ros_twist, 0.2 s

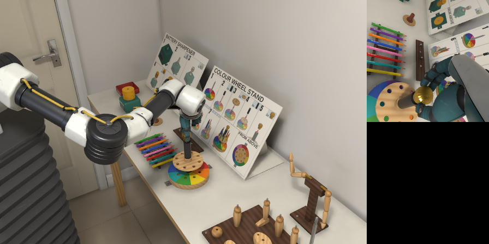R 421 -484 993, 0 1 -100, 82 57 0, 26, tips 15 25 124, 24 67 125, 6 66 125, -10 41 60, -22 40 54. Base. Camera -479 -1055 1746, 70 45 -55, 52 -86 -5

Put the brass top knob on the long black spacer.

twist: {linear: {x: -0.001, y: 0.000, z: -0.016}, angular: {x: 0.00, y: 0.00, z: 0.00}}
gripper: {position: 0.011}
thumb: {thumb_x: 0.000, thumb_y: 0.010, thumb_z: -0.003}
index: {index_x: -0.002, index_y: -0.007, index_z: -0.001}
middle: {middle_x: 0.001, middle_y: -0.007, middle_z: -0.002}
ring: {ring_x: 0.000, ring_y: 0.004, ring_z: -0.009}
little: {little_x: 0.000, little_y: 0.000, little_z: 0.000}
cmd_vel: {linear: {x: 0.000, y: 0.000}, angular: {z: 0.00}}
